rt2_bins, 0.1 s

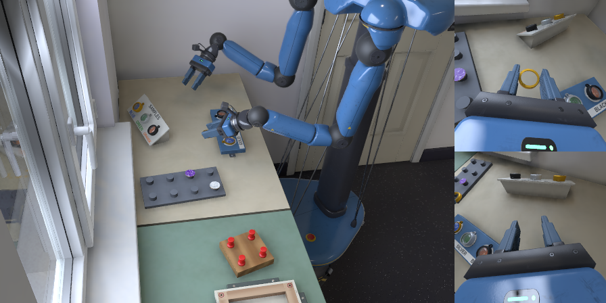R 493 -355 118, 72 34 -60, 42 -91 0, 45. L 535 -57 99, 62 -57 -53, -68 -74 0, 43. Base. Camera 1112 1255 1238, -34 -67 -65, -91 42 4

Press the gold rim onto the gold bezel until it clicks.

0 128 128 128 128 128 128 133 110 130 123 127 128 123 165 128 128 128
